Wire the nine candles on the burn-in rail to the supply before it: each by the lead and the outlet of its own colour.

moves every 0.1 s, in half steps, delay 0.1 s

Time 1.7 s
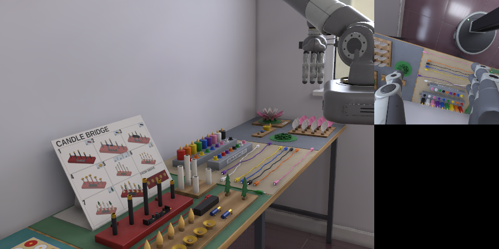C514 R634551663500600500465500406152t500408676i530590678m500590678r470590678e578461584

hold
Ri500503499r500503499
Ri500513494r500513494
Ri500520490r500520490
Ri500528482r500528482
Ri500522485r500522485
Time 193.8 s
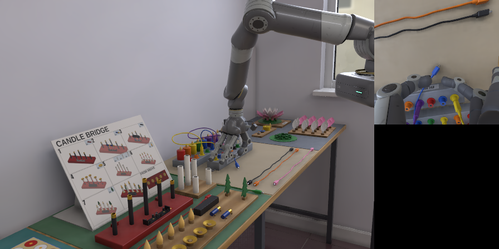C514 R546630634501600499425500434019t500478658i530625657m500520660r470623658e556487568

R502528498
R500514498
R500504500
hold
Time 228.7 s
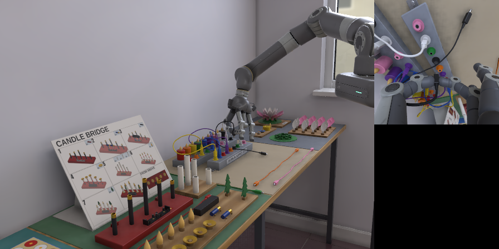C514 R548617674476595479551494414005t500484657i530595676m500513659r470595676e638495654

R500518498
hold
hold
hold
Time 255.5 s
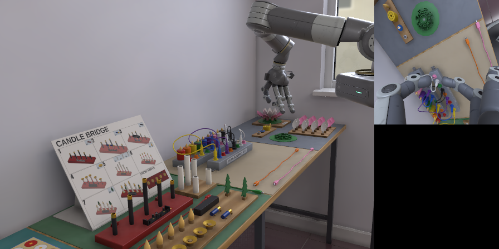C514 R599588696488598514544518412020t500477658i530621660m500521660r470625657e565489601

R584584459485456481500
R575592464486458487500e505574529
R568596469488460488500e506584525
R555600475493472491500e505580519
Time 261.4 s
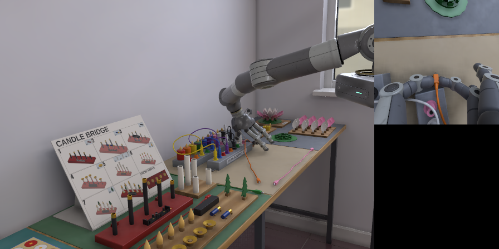C514 R574637702541590513568479429007t500483657i530595676m500513660r470596676e568539604

hold
hold
hold
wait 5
R500498500t500509496i500505498m500485492r500504498
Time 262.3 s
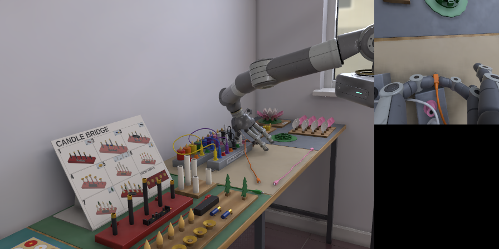C514 R574637702541590513568479429007t500483657i530595676m500513660r470596676e568539604

R504486503t500515491i500506497m500476484r500505498
R505466505500506502500t500519488i500503498m500470478r500503499
R503434505497524506500i500499500r500499500
R504408503494540511500t500519488i500497501m500470479r500497501
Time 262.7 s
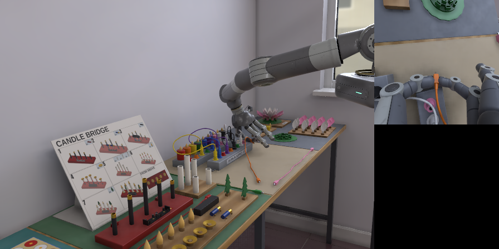C514 R575632703540591511565480427005t500484657i530599674m500512659r470600674e567537604

R504392503495548515500i500497502r500497501
R502384500495554517500r500498501e512414539
R500382500495556517500e518408538
R498386498497556518500e519404534
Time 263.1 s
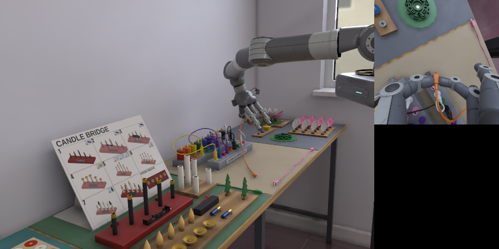C514 R575608703530595495535484408005t500484657i530596676m500512659r470596675e568519611

R478396484499560520500e512406512
R457412468500564522500e502416488
R429444449503562521500
R412476434505560519500
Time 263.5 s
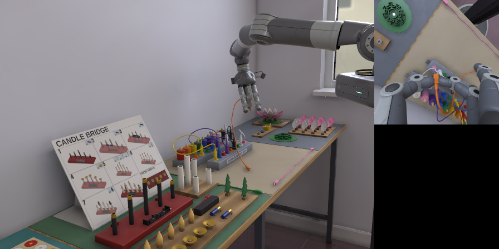C514 R567587698509599486493487401005t500484657i530596676m500512659r470596676e570499613

R403494429507558517500
R403498427509554516500
R403498429510552514500
R403500429512552514500
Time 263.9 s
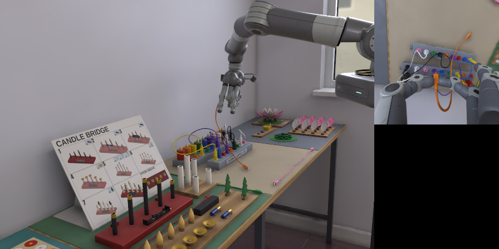C514 R546586682491599493452490413005t500484657i530596676m500512659r470596676e563490596

R402500431514552513500e470498387
R405500429514552511500
R405500429517552509500
R406500431517552507500
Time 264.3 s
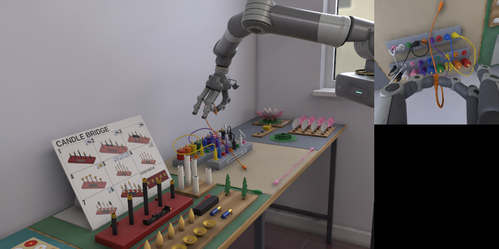C514 R524586667483598509422492438005t500484657i530596676m500512659r470596676e556488572

R410512434517552505500
R419530442517550505500
R442560460512532502500e493572448
R471590479506510501500
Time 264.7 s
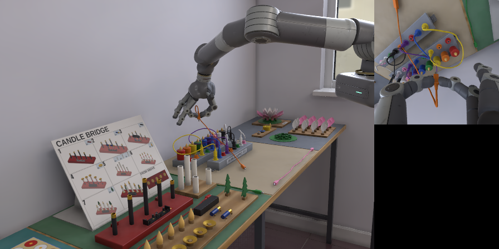C514 R505591654486595528405495470005t500484657i530596676m500512659r470596676e554496550

R493606495
R500606500
R502592500
R502574500
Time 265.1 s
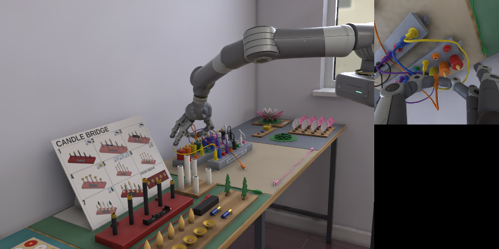C514 R503613652487595529404495472005t500484657i530596676m500512659r470596676e553511549

R502552500
R502532500
R500514500
hold
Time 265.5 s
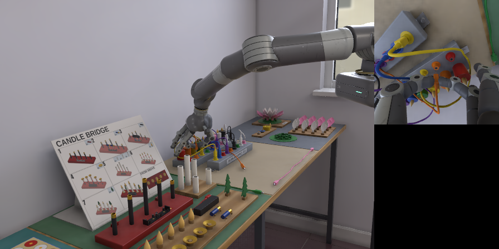C514 R503623652487595529404495472005t500484657i530596676m500512659r470596676e553518551

hold
hold
hold
hold
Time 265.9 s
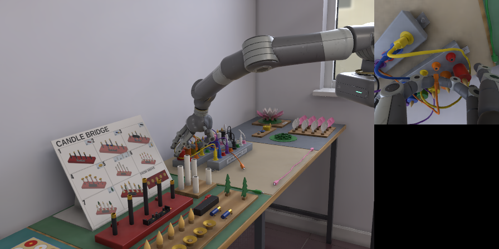C514 R503623652486595529404495472005t500484657i530596676m500512659r470596676e553518551

hold
hold
hold
hold
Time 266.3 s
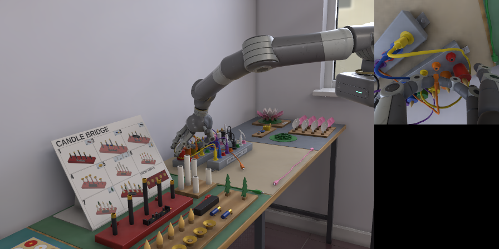C514 R503623652486595529404495472005t500484657i530596676m500512659r470596676e553518551

hold
hold
hold
hold
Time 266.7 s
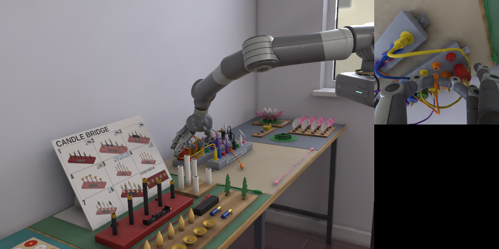C514 R503623652486595529404495472005t500484657i530596676m500512659r470596676e553518551

R500502498e501508496
R498506498504500501500
R499510496510502504500
R497510495510502504500
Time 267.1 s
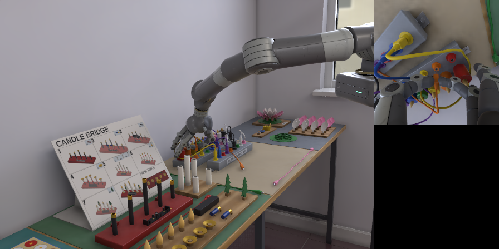C514 R503624652486594531404495472005t500484657i530596676m500512659r470596676e553519550

R498510498506500501500
R500510502
R500510500
R500510500
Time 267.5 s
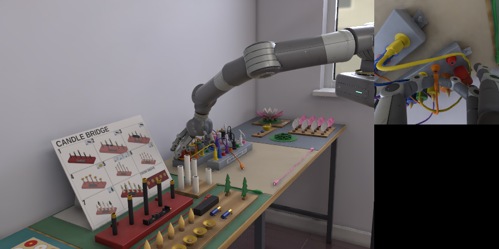C514 R502626652485593535404495472005t500484657i530596676m500512659r470596676e554522547

R500512500
R500516500
R500518500
R500520500
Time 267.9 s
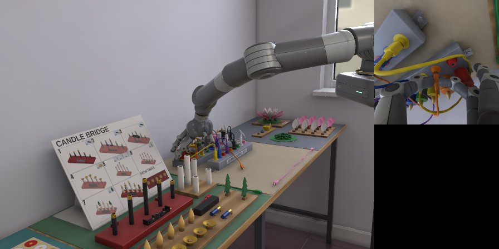C514 R503627652485592535404495472005t500484657i530596676m500513659r470596676e554523547

R500524500
R500526498
hold
hold
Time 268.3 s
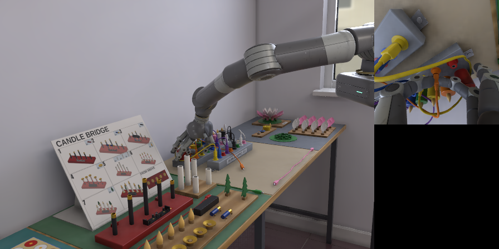C514 R503629652485592535404495472006t500484657i530596676m500513659r470596676e554524548

R500522500
R500524500
R500528500
R500530500
hold
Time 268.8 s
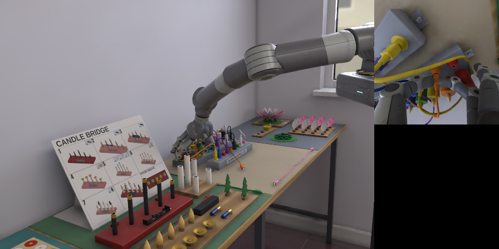C514 R503629652485592536404495472006t500484656i530596676m500513659r470596676e554524548

hold
R500516500t500518490i500502499m500472482r500502499
R500504500t500509496i500513492m500485492r500513493
R500502500t500498500i500517490m500501499r500521488
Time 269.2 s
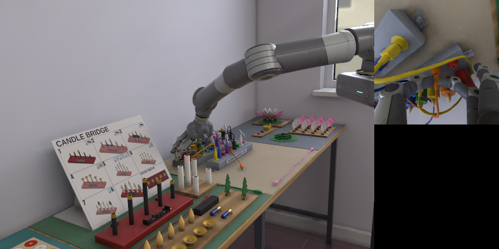C514 R502629652485592535404495472006t500484656i530596676m500512659r470596676e554524548

R500502500t500494501i500522485m500508501
Rt500494501i500516489m500509501r500516489
Rt500494502i500512491m500509502r500511491
Ri500507495m500509502r500508493
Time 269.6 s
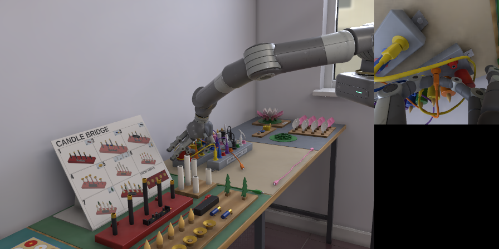C514 R503629652485593535404495472012t500480657i530617663m500515658r470617664e554524548

Rt500497501i500505496m500509503
Ri500502498r500504496
Rm500509503
R496498499i500501499
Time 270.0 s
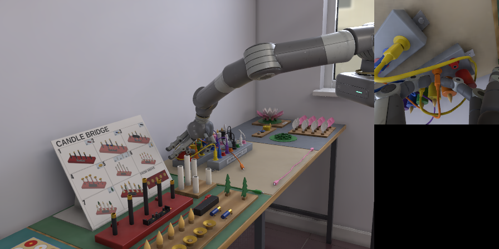C514 R503629652485593535404495472018t500476658i530624658m500518659r470622660e554524548

R496482497m500509503
R497462493i500503497m500509503
R500440490501500494500t500501500i500504496e499472482
R504426487500500486500m500498500e499468484
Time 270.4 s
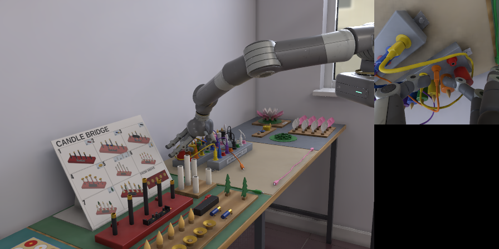C514 R503625651485592535404495472026t500476658i530622659m500525661r470622660e554521546

R502426488497502467500t500502500m500494499e499478504
R501434494499502449500
R502444502501504445500t500501500m500496499
R504454503502506452500m500498499
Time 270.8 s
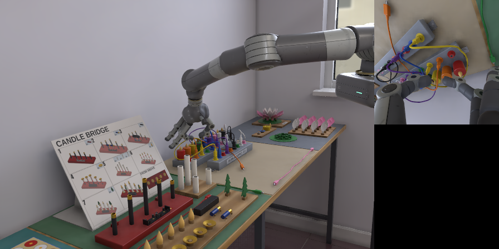C514 R504609649506594534405516472022t500477658i530622660m500522661r470622660e553516547

R502456500501506456500
R504446499501504460500
R506426499500504464500
R513402496500504476500
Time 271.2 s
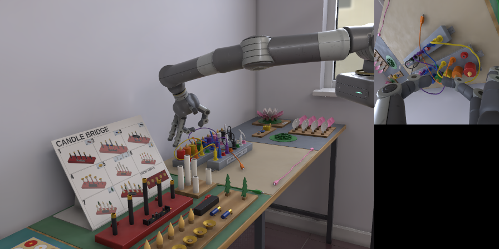C514 R505598649538586535416548475020t500478658i530622660m500520660r470622660e553517563

R525386494500502488500
R537408486496500501500
R544454481490500510500
R548488482487498516500
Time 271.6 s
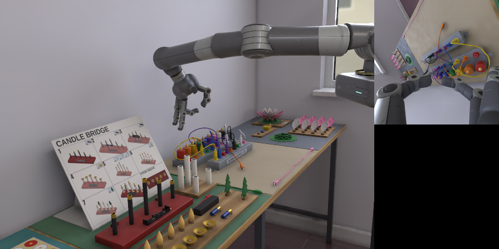C514 R510577647547582534420555476020t500478658i530622660m500520660r470622660e553506561

R547496484487498518500
R550498480487498518500
R561516476482496521500
R569536475478494525500
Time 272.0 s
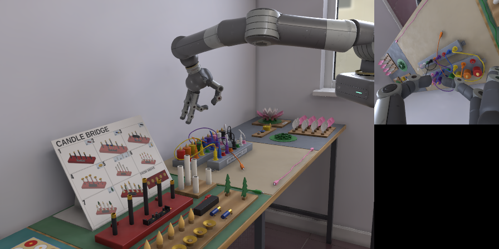C514 R521575643534590526414541470020t500478658i530622660m500520660r470622660e555496547

R571554476475492528500
R569574477471490530500e507466507
R565590478473490526500e498490524
R556600481484490522500
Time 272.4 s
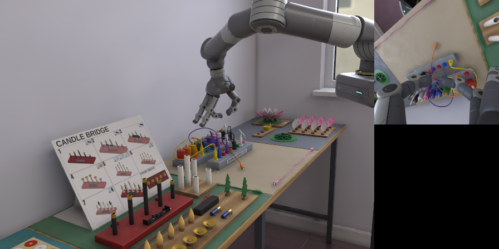C514 R536587637513599509410515458020t500478658i530622660m500520660r470622660e557488542

R548594482491490515500
R540580482494492511500
R529560487494494509500
R519540493e494520509
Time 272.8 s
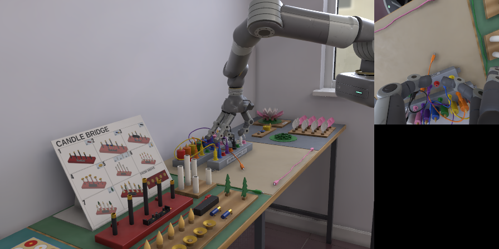C514 R546608632499600500413499451020t500478658i530622660m500520660r470622660e556491547

R509520495500498502500
R503508496
hold
hold
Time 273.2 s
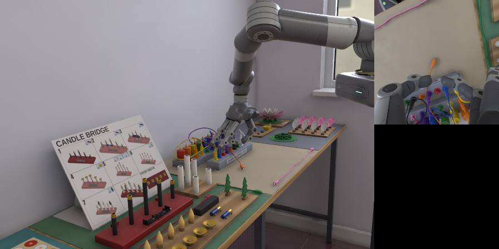C514 R549614631497600499414497450020t500478658i530622660m500520660r470622660e555494548

hold
R502514498500502500500
R505534495500506498500
R507556493501508496500
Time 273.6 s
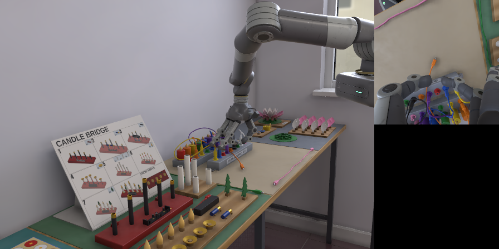C514 R549615631497600499413497450020t500478658i530622660m500520660r470622660e555494548

R507568493503510496500e494546501
R507568493502508498500e494552499
R505558495
R502542498
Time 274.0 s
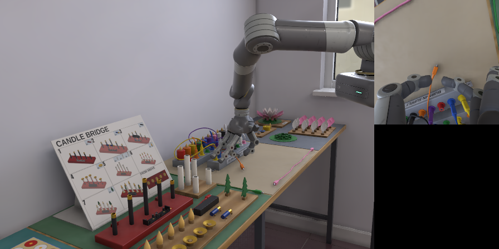C514 R550629630500600500410500456020t500478658i530622660m500520660r470622660e554504548

R500528500500500500500
hold
R500502500
hold
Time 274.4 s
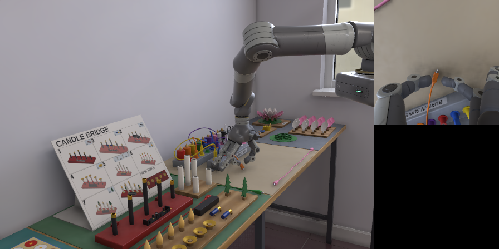C514 R551636629500600500410500456020t500478658i530622660m500520660r470622660e553508550

R500500500
hold
hold
R499512504500486500500t500504500i500503497m500495500r500503497
R499522508500474500500
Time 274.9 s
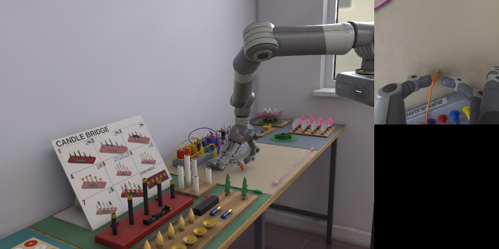C514 R551636629500600500411500455019t500478658i530622660m500520660r470622660e553508550

R501520506500480500500t500504500m500495500
R502510502t500504500m500495500
R500504500t500504500m500495500
Rt500499500m500499500
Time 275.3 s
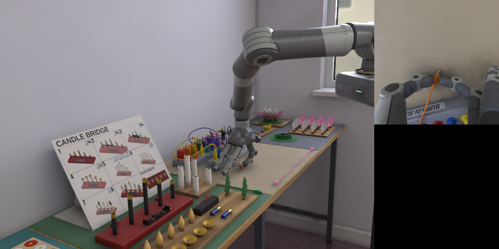C514 R551639630500600500417500445010t500482658i530621660m500515660r470621660e553512551

Rt500500498i500503497m500497498r500503497
Rt500502497i500499500m500495496r500499500
R500496500497500508500t500504497i500495504m500493496r500495504
R500490502492500513500i500493505r500493505
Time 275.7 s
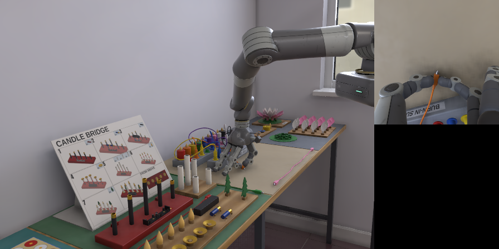C514 R550639630499600499417499445007t500482657i530618663m500512659r470618663e553512551

R502492502492500511500t500504499i500494504r500494504
R502500500i500496502r500496503
R500506498503500496500t500505498m500495498
R498508498506500491500i500503498m500494498r500502499
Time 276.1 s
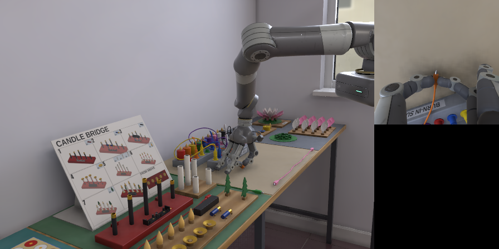C514 R551639631493600496417492445005t500483657i530605672m500511659r470607671e553509556

R498506500i500504497
Ri500504497
hold
hold
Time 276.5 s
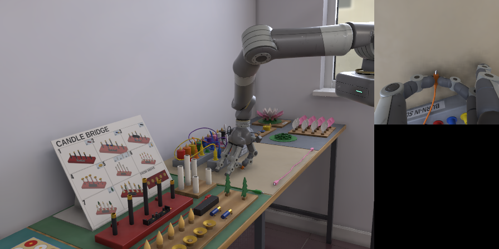C514 R550639631497600498417496445005t500484657i530603673m500512659r470608670e553511553

R502506500t500503499i500505497m500495498e499510496
R502508500t500501499i500502499m500498499
R502510498t500499500i500501500m500501500
R502510498t500498500i500498501m500502500
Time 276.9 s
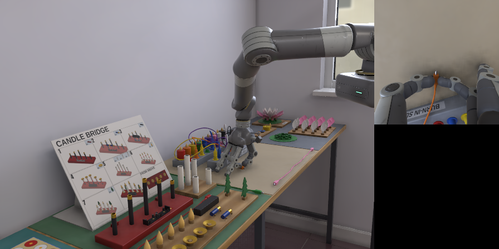C514 R550640631497600498417496445005t500484657i530605673m500512659r470608670e553512553

Rt500496500i500498501m500504500
Ri500503498
Ri500502499m500504500r500503498
Ri500502499m500502501
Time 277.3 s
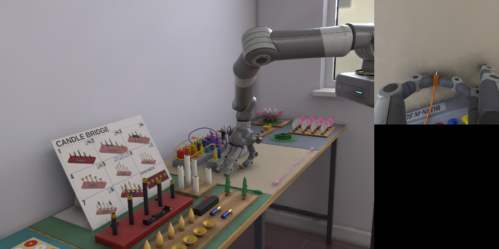C514 R550641631496600497417495445012t500480657i530607671m500516659r470609670e553512554

Ri500501499
Rt500503501i500508494m500499501r500512491
R497504504t500505501i500516487m500496500r500514488
R495508505m500495500r500512490
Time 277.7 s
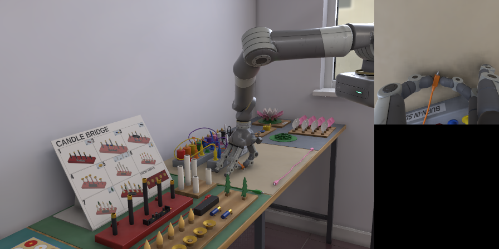C514 R550641631496600497417495445013t500481657i530609669m500517660r470615665e553512553

R497506506t500499500m500495500
Rt500500499m500498499
Rt500502499i500501499m500496497r500499500
Rt500504498i500496503m500494496r500494505
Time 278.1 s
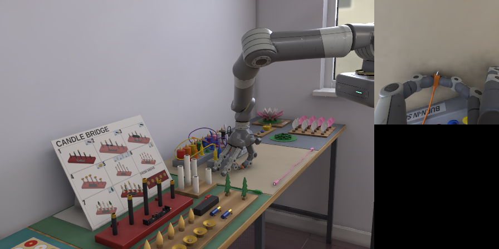C514 R550642631497600498417496445009t500482657i530621661m500514660r470623659e553513554

R500498500i500493506r500491507
R500494500t500504499i500493505m500494497r500492506
R502478502498498500500i500495504r500493505
R499460504494496501500t500504499i500496503m500493497
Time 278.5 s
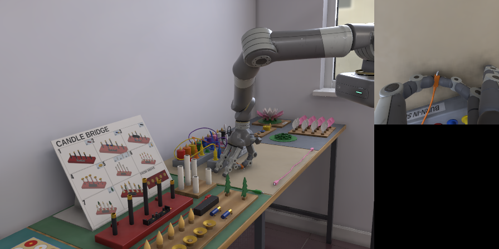C514 R550641631497600498417496444008t500483657i530612667m500514659r470611668e553513553

R490442500487492502500i500494504r500499500
R481434495482488501500i500497502e503448533
R451448488479486503500e503464533
R422472483477486502500t500504498i500499500r500504497e502486539
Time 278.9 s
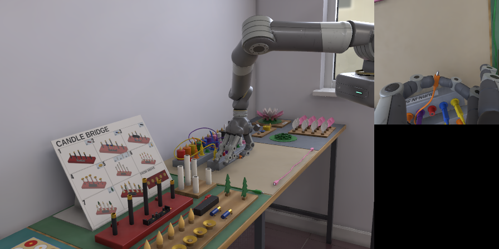C514 R546628630496599487421489439008t500483657i530607671m500514660r470603673e553504558

R418494482480486501500
R433510487484488501500i500498501
R457520493i500495503
R478524498498498502500
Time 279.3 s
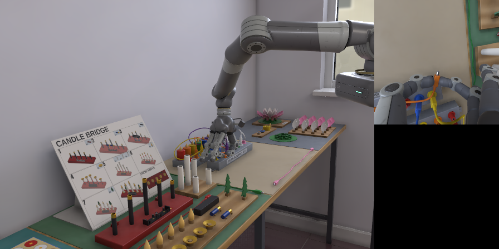C514 R530628627497596474428480434008t500483657i530606671m500514660r470602674e553503566

R492518501
hold
hold
hold
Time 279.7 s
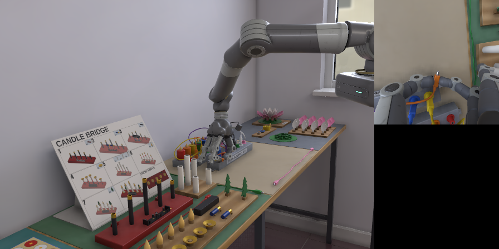C514 R529631627497596474428479434008t500483657i530601674m500514660r470602674e553506568

R500500500
hold
hold
R500510500494498497500
R500520500491498492500
